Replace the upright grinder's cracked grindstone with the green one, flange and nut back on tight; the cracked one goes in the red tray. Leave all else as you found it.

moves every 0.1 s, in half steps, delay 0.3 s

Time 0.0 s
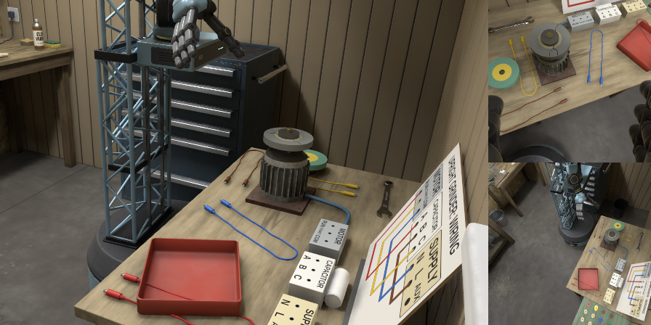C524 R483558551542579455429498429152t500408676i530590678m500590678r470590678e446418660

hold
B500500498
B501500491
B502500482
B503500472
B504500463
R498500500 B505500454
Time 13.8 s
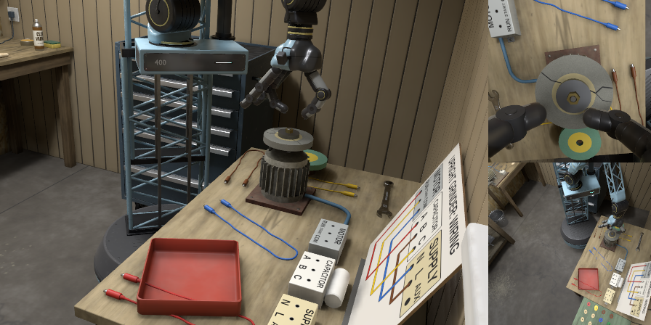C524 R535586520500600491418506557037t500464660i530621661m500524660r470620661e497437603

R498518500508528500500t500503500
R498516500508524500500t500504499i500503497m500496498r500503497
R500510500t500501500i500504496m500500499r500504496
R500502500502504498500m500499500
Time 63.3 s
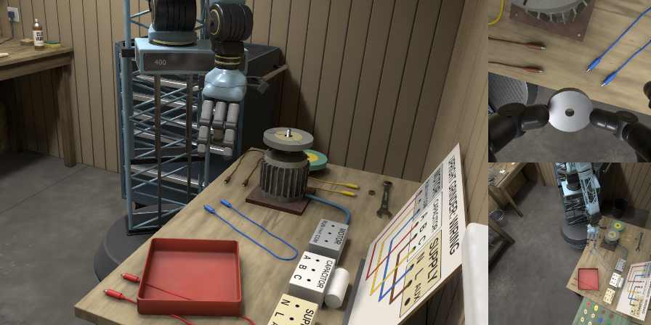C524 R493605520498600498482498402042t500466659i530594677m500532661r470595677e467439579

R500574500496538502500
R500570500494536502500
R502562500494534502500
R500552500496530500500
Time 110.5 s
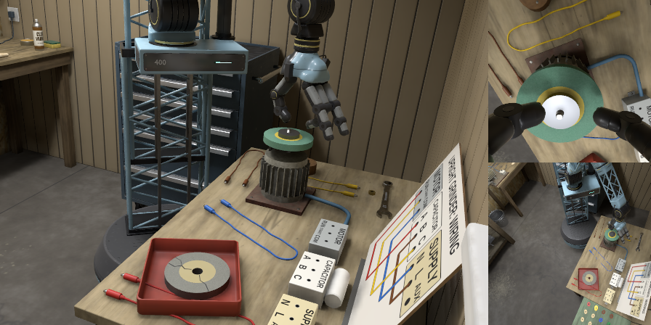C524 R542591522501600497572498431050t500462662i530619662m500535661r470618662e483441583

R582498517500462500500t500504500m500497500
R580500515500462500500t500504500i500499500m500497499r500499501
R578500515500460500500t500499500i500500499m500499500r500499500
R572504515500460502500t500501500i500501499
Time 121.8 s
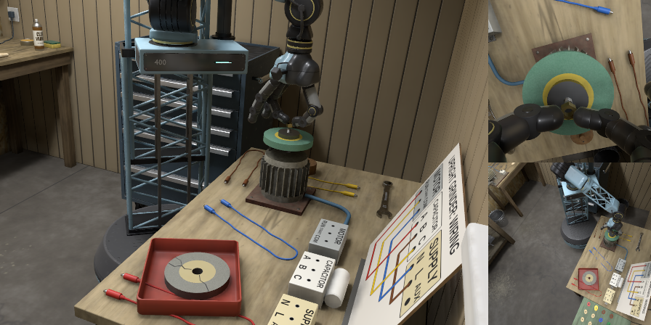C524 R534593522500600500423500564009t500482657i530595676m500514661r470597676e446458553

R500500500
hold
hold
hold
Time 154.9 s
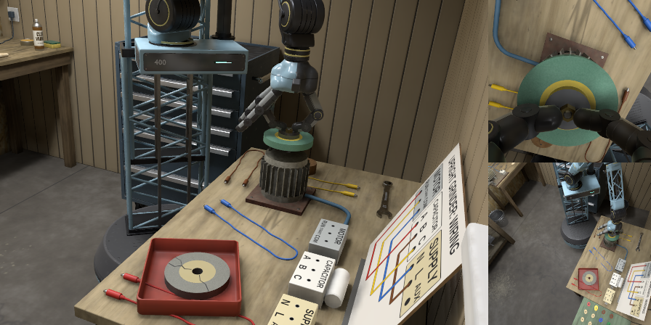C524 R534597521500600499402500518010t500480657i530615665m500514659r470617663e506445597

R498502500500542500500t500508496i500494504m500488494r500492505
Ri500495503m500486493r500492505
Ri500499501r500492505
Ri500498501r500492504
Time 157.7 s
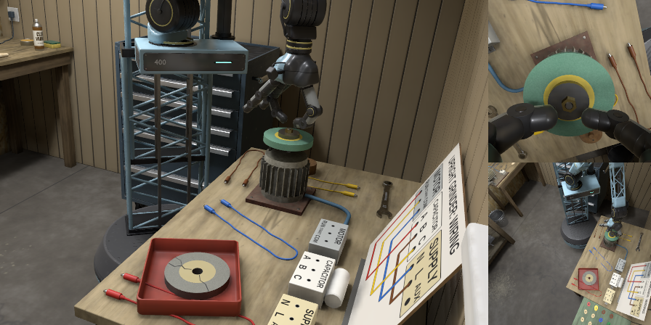C524 R536592521500600500431500573024t500475658i530624658m500523660r470625657e512445605

R616496519500486500500
R616500517500486500500i500502498
R618500517500486498500
R616506517500484498500
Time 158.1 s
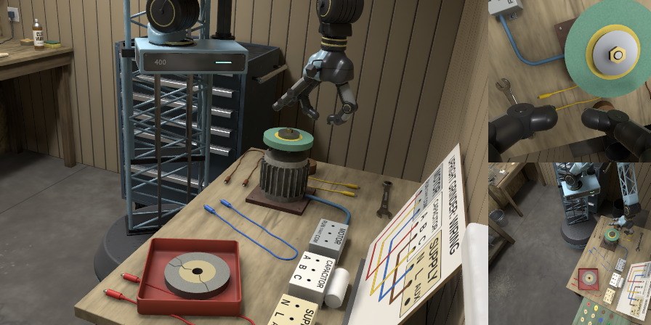C524 R558590525500600500425500566024t500475658i530623658m500523660r470625657e520450608

R614516519500484498500
R608536517500482498500
R602554515498480498500
R584574513498480498500
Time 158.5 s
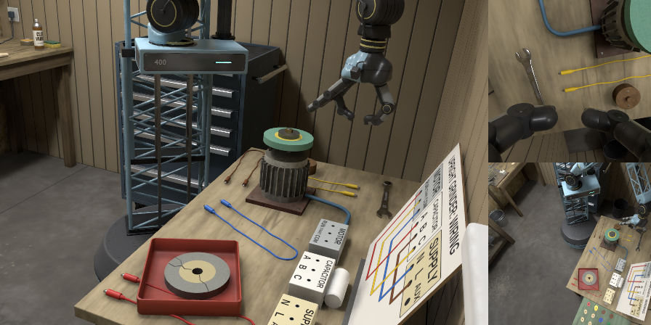C524 R582590528499600500419499558024t500475658i530623659m500523660r470625657e530458610

R568588511500484498500
R544596506500486498500
R528596502500488498500
R512584502500490496500
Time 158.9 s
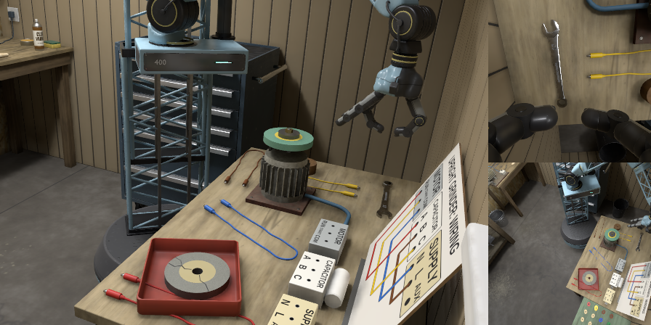C524 R602600531499600500412499547024t500475658i530623659m500523660r470625657e540470608

R504572500500492498500
R500558498498494498500
R500544500498494498500
R498526500
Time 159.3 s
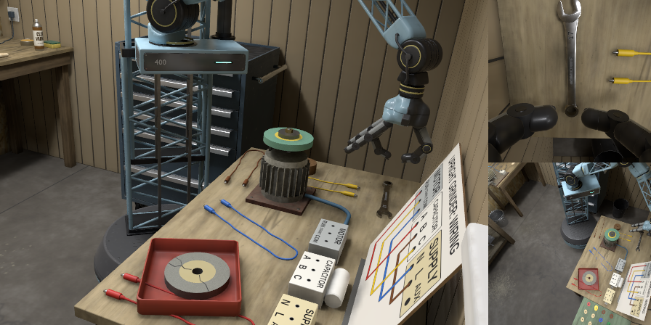C524 R610619532499600500408499539024t500475658i530623659m500523660r470625657e548483604

hold
hold
hold
hold
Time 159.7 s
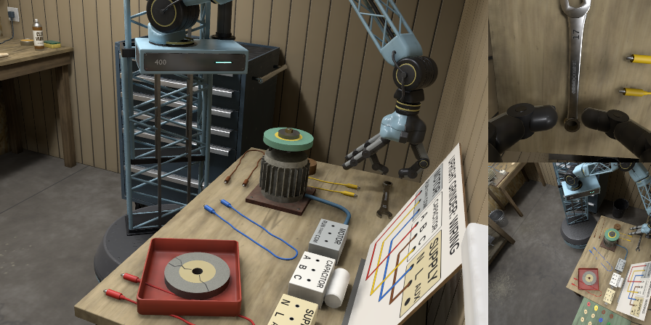C524 R610629532500600500406500535024t500475658i530623659m500523660r470625657e550488602

R496518498502498506500
R492536498504498510500
R490550498504498512500
R492544498504498510500
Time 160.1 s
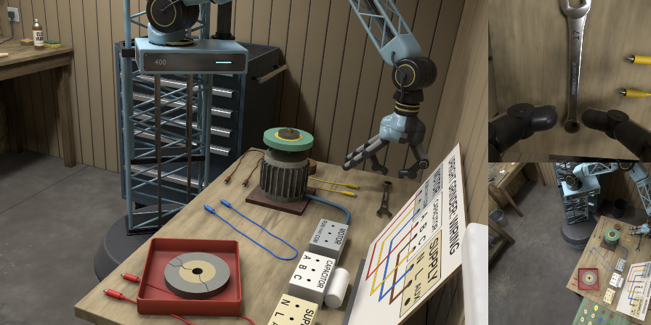C524 R610629532500600500406500535024t500475658i530623659m500523660r470625657e549488602

R492536500
R498526498
R498516500
hold
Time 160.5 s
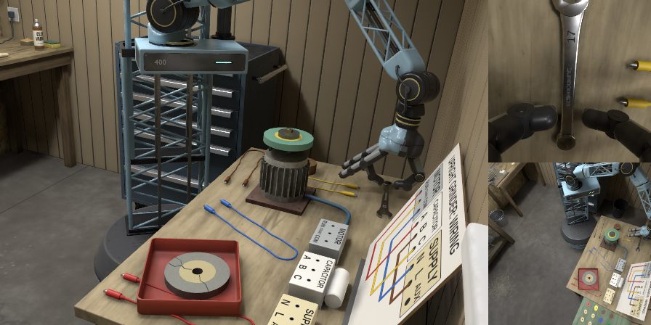C524 R608638532492600503406492534024t500475658i530623659m500523660r470625657e553497600

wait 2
R498502500
R498506500
R500510500
R500512500
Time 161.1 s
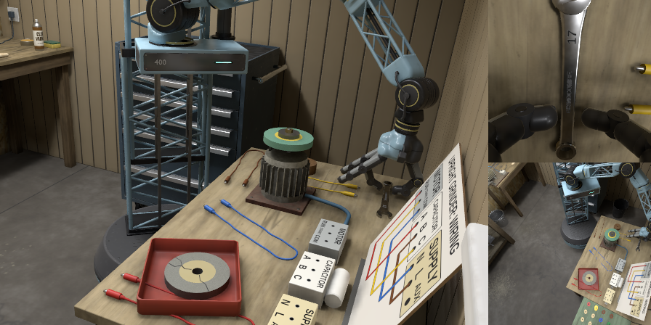C524 R608641532492600503406492534024t500475658i530623659m500523660r470625657e554500599

R500512500
R498512500
R500512500
R498498500t500500501
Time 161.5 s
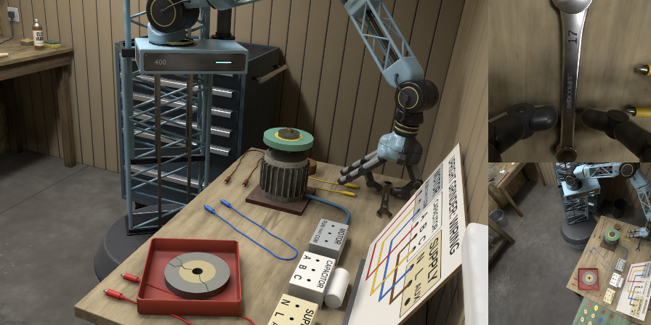C524 R608642532492600503406492534024t500475658i530623659m500523660r470625657e554501599

R498498500
hold
hold
hold
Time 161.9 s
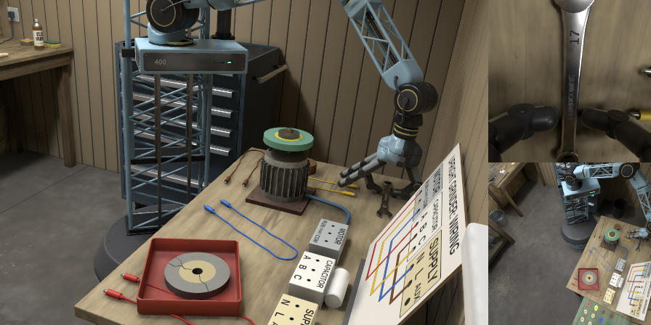C524 R608643531493600502406492534024t500476657i530623659m500523660r470625657e554501599

hold
R500500502
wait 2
Rt500501500i500502498m500498500
Rt500505500m500495500
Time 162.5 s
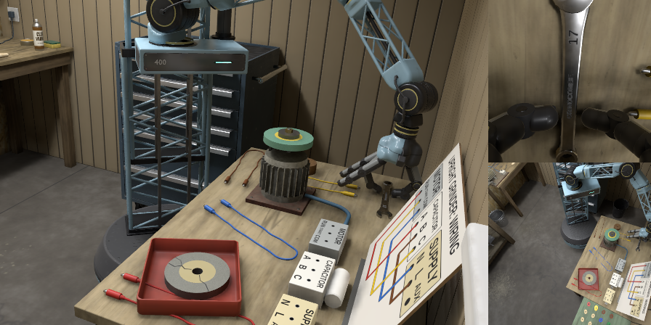C524 R608643532492600503406492534024t500475658i530623659m500523660r470625657e554501599

hold
Rm500495500
Rt500503500m500495500
Rt500503500m500495500
Rt500503500m500495500
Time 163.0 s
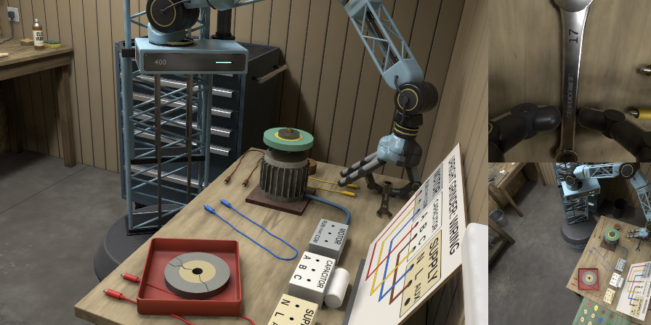C524 R608643532492600503406492534016t500479658i530622659m500519660r470625657e554501599

Rt500499500m500499500
Rt500501498i500501499m500495497r500498501
Ri500499500r500497503
Rt500503498i500499501m500494497r500497503
Rt500503499r500494505
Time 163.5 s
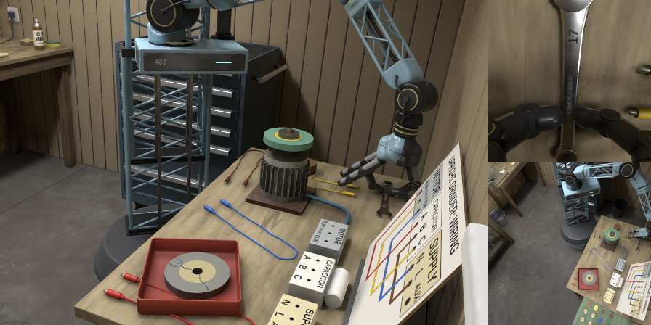C524 R608643532492600503406492534011t500481658i530622660m500515661r470625657e554501599

Rr500497502
Ri500501499
R500500500r500503497
Rt500503499i500499501m500494498r500504497
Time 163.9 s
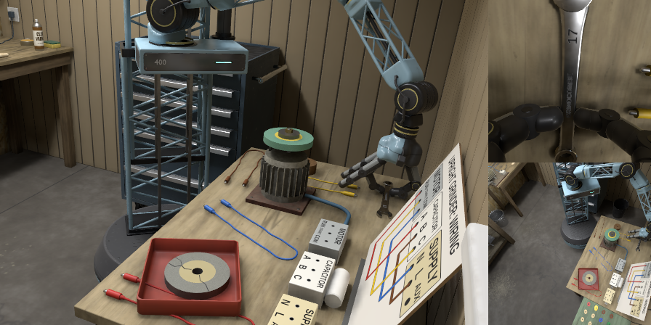C524 R608643532492600503406492534010t500481657i530620662m500514659r470618663e554501599

Rt500504499i500498502m500493497r500504497
hold
Rt500505498m500491496r500501499
R498500500
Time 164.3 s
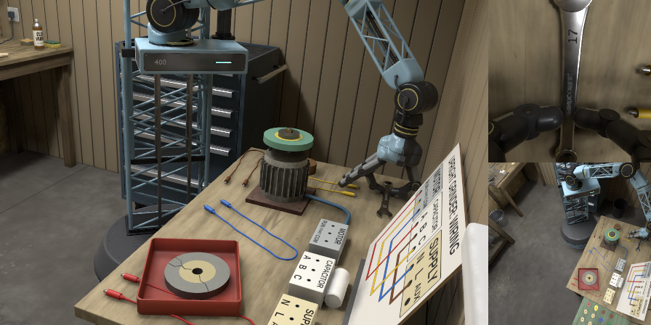C524 R608643532492600503406492534009t500481657i530620661m500514660r470615665e554501599

Rt500506498i500498501m500490495r500499501
Rt500507497i500498502m500489494r500497502
R500500500i500497502m500488494
Ri500495504m500487493
Rt500508496i500496503r500496503
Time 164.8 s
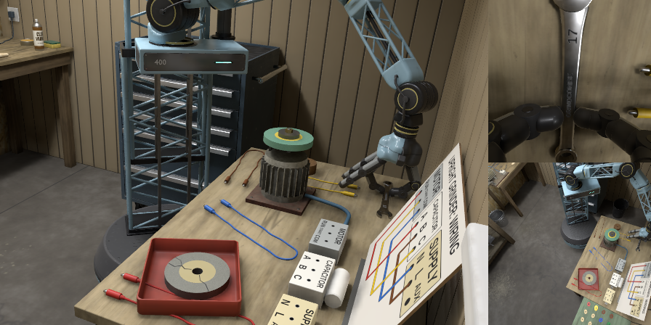C524 R608643532492600503406492534009t500481658i530617664m500514660r470617664e554501599

Ri500496503m500486492r500495504
Rt500509495i500499500m500485491r500495503
Ri500499501m500484491r500498501
Ri500498501m500484490
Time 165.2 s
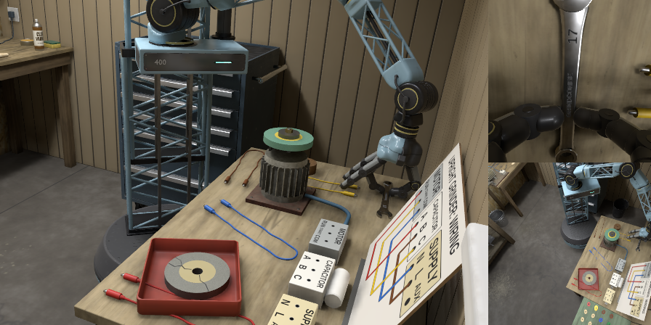C524 R608643532492600503406492534009t500482658i530613667m500514660r470613666e554501599

Rt500510495i500496503m500483490r500497502
Ri500498501m500482489r500495503
Rt500511494i500497502r500495503
Ri500498501m500481488r500496502
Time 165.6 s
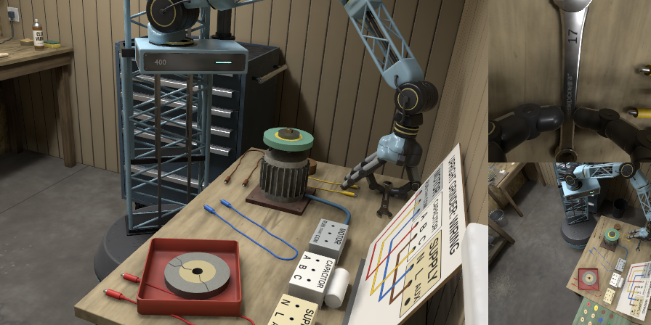C524 R608643532492600503406492534009t500482658i530611668m500514660r470609669e554501599

Rt500512494i500497502m500480488r500496502
Rt500512493i500497502m500479487r500495502
Ri500496502r500495503
Ri500498501r500494503
R500498500t500511494i500498501m500481488r500494503
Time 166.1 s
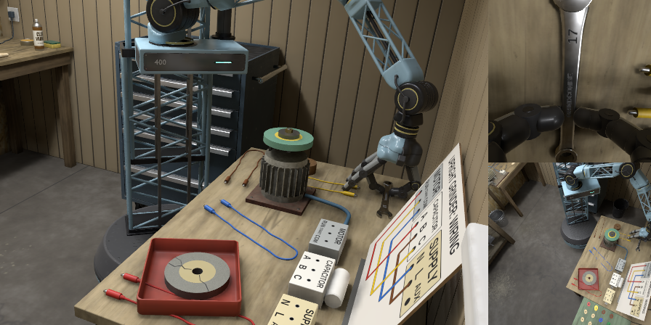C524 R608643532492600503406492534009t500482658i530606671m500514660r470603672e554501599

R500496500500500500500t500510494i500497501r500495502
R500490500m500483489r500495502
R500484498t500509495i500497501r500496502
R500476500i500495502m500484490
R500470500i500495502r500498501
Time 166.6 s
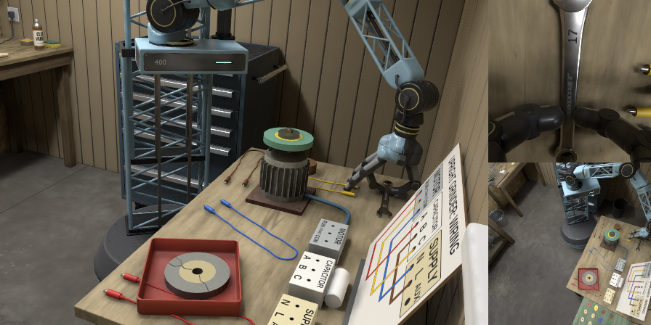C524 R608642532492600503406491533009t500482658i530601674m500514661r470598675e554501599

R500470500
R498476500
R498486500
hold
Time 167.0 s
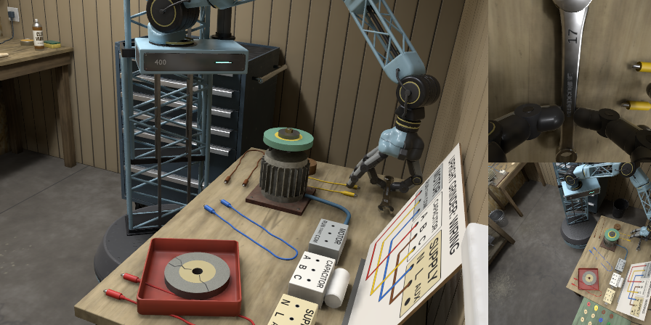C524 R608638532492600503406492534009t500482658i530596675m500514661r470595676e553498599

Rt500508496
hold
hold
R496476502498498500500
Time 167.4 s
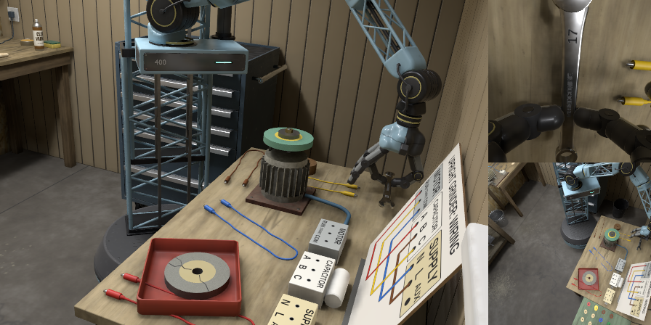C524 R608635532492600503406492534009t500482658i530595676m500514661r470594676e553496600

R492450502498494498500
R488418504500488498500
R484404504500486500500
R480392504500484502500
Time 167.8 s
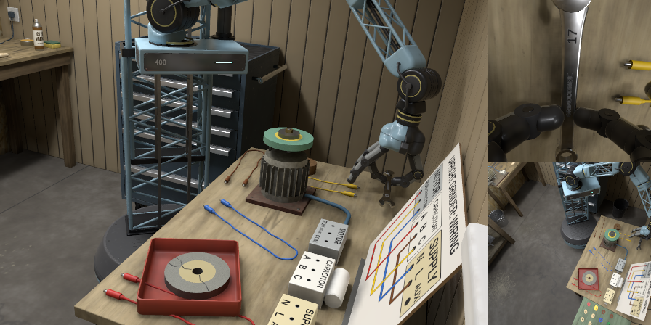C524 R607633532492600502406492533009t500482658i530595676m500514661r470594676e552495600

R472386508500484502500
R456388510500482502500
R442400514500480500500
R426420515502472502500
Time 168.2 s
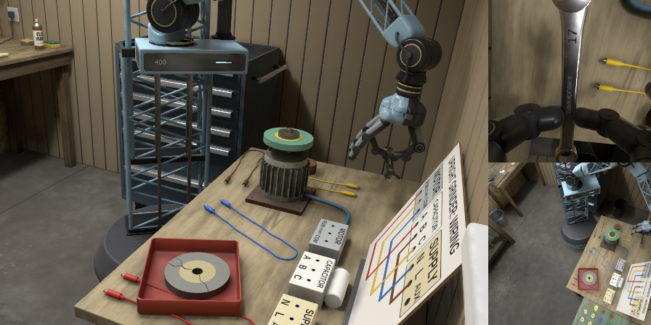C524 R604614533493600501403492523009t500482658i530595676m500514661r470594676e546482604

R414440515502466502500
R410460511500462502500
R412472507500462502500
R414480505500460502500
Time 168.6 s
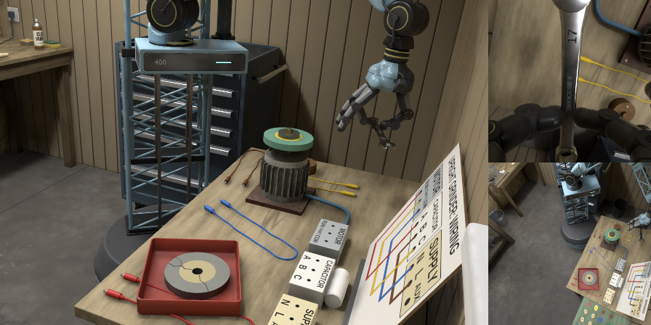C524 R592595536493600500400493506009t500482658i530595676m500514661r470594676e535464609

R414486501502460502500
R410488501502460502500
R406490499500460502500
R404494499500460500500
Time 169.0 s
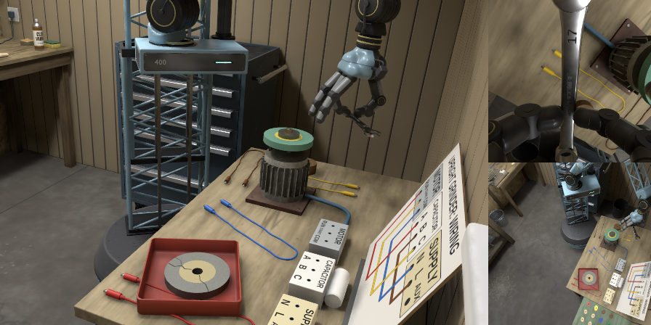C524 R574590537493600498403493479009t500482658i530595676m500514661r470594676e523451610

R402496497500460500500
R402498493500462500500
R402500491500462502500
R402500489500460502500
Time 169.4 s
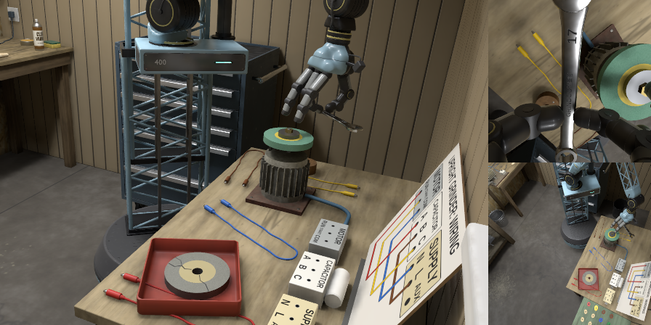C524 R555588537494600496413493452009t500482658i530595676m500514661r470594676e510442609

R404500487502460502500
R410500487502462500500
R416500485500464500500
R426500485500468500500
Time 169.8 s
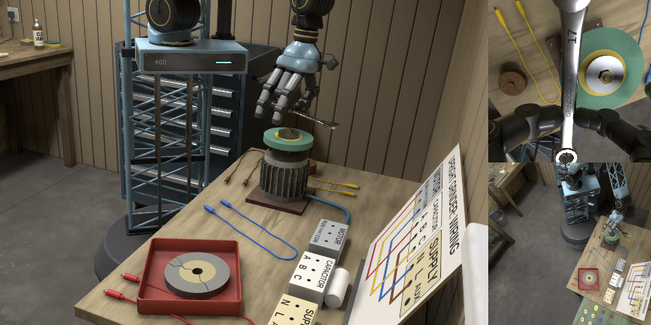C524 R536589535495600494429492430009t500482658i530595676m500514661r470594676e498436607

R434500485500470502500
R444500488500474502500
R450500490500478500500
R458500490500482500500
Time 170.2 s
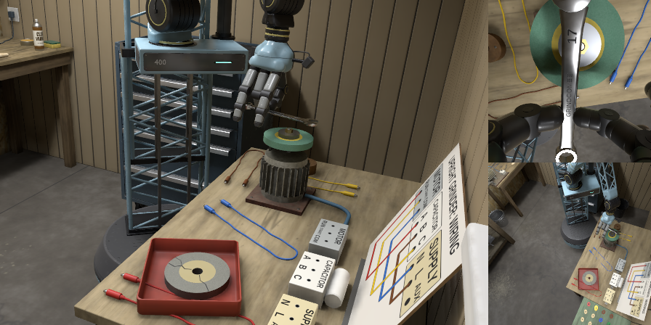C524 R519589532496600493449492414009t500482658i530595676m500514661r470594676e487432604

R464502492500484500500
R476508494500488500500
R484510494500492500500
R492508496500496500500
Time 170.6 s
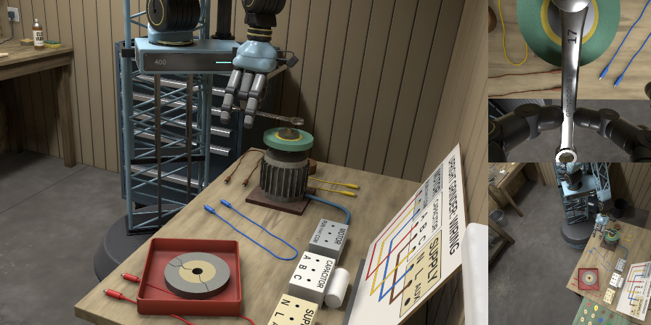C524 R510589530497600493463492407009t500482658i530595676m500514661r470594676e481431603

R498504498500498500500
hold
R500498500
hold
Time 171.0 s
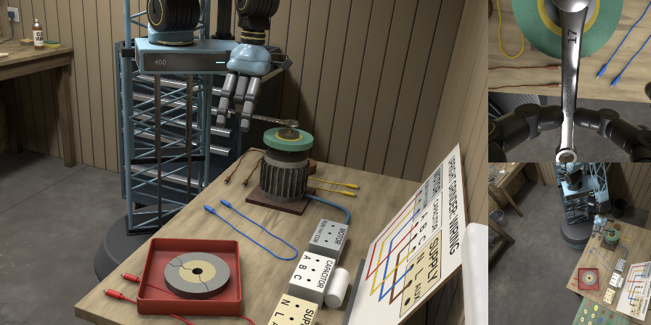C524 R507591529497600493468492406009t500482658i530595676m500514661r470594676e480431601

hold
R486500502
R472502502
R460504502500498498500
R460506500
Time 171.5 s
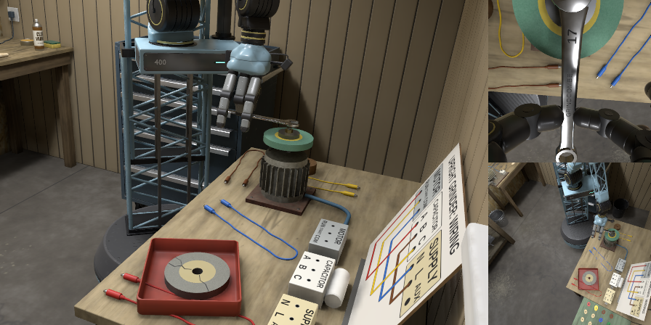C524 R507591529497600493468492406009t500482658i530595676m500514661r470594676e480431601

R468514500
R480522502
R494524502
R504520500
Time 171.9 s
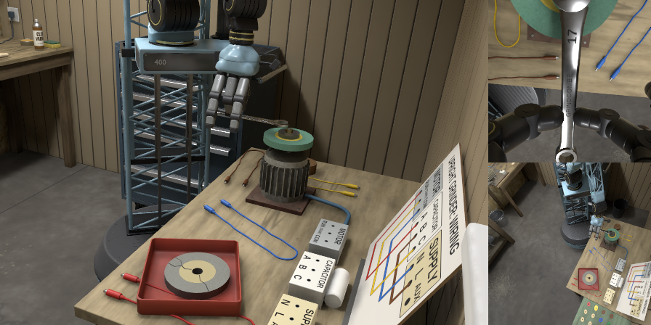C524 R499592529498600493469492405009t500482658i530595676m500514661r470594676e476431600

R506510500
hold
hold
hold
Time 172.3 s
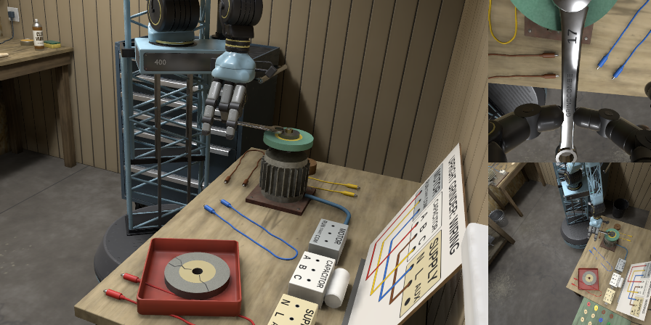C524 R498597530498600493469493405009t500482658i530595676m500514661r470594676e477432597

hold
R502500500
R508500500
R512500498
R512498498
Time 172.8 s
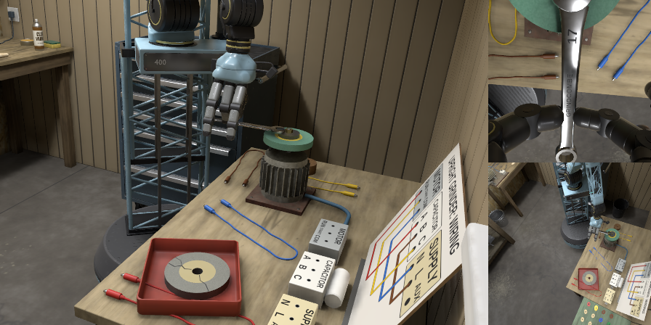C524 R498597530498600493469493405009t500482658i530595676m500514661r470594676e478432597

R512498500
R512498502
R512500500
R512500500
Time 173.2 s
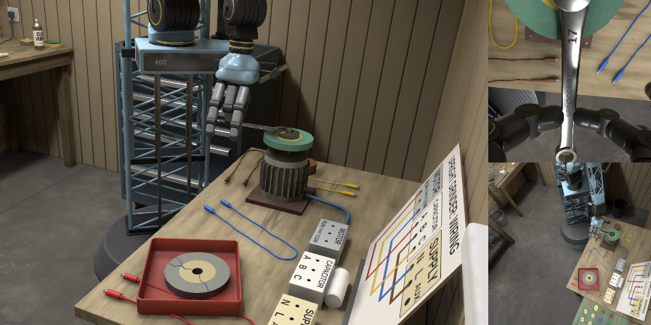C524 R501597529498600493469493405009t500482658i530595676m500514661r470594676e479433597

R512500500
R512498500
R512498500
R512498500
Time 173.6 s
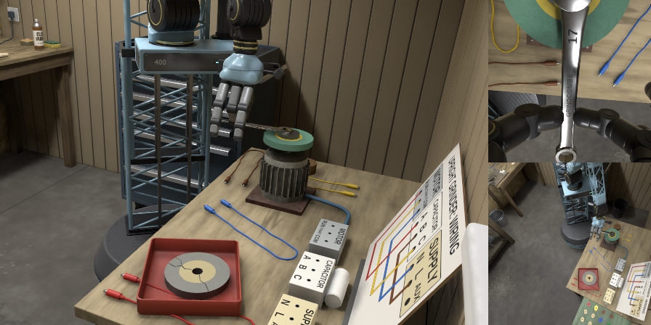C524 R503597529498600493469493405009t500482658i530595676m500514661r470594676e480433597

R500498500
hold
hold
R500500500
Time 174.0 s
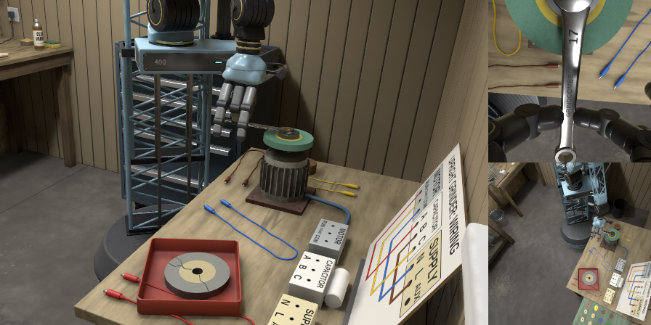C524 R505597530498600493469493405009t500482658i530595676m500514661r470594676e481433597

hold
hold
R502500508500508500500
R504500518500518500500t500511494m500480487r500501500
R510498530500528500500t500512493m500479486
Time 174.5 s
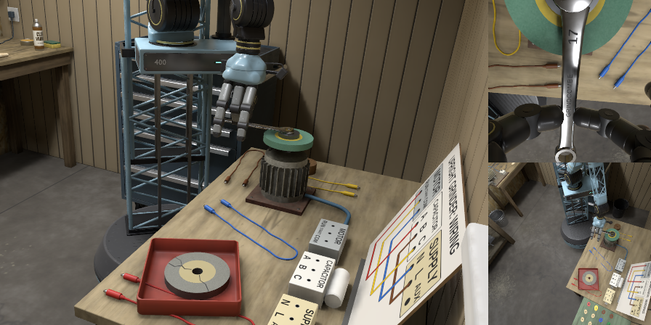C524 R505597529498600493469493405009t500482658i530595676m500514661r470594676e481433597

R512498536500534500500
R516500538500536502500r500499500
R518500536500538502500
R520500536500538500500
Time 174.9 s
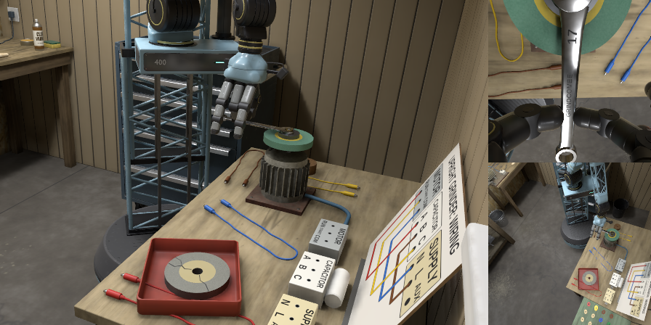C524 R506597533497600493456493411009t500482658i530595676m500514661r470596676e482433599

R522498534500536500500
R524500532500536500500
R526500532500536500500
R524500526500532500500
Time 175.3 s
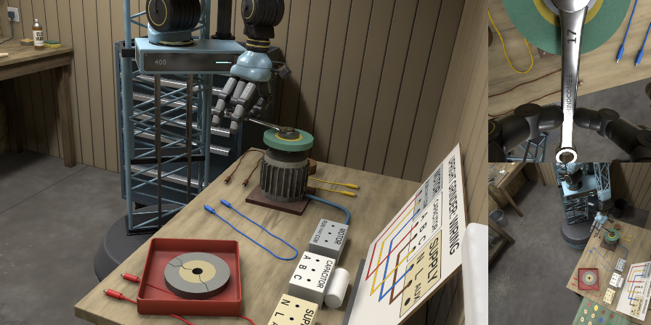C524 R510597540495600494434492425009t500482658i530595676m500514661r470594676e487432604

R520498520500526500500
R516500516500518500500
R510500512500512500500
R506500508500508500500
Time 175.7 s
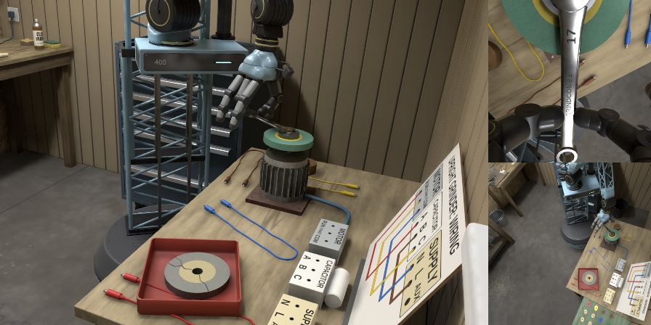C524 R515597545494600496419492442009t500482658i530595676m500514661r470594676e492433609

hold
hold
hold
hold
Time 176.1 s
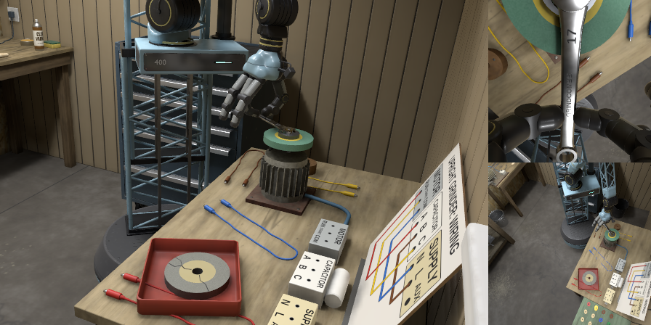C524 R517597547493600496414492449009t500482658i530595676m500514661r470594676e494433611

R502498506500504500500
R508498510500510500500
R516500512500518500500
R522500514500522500500
R524500514500524500500
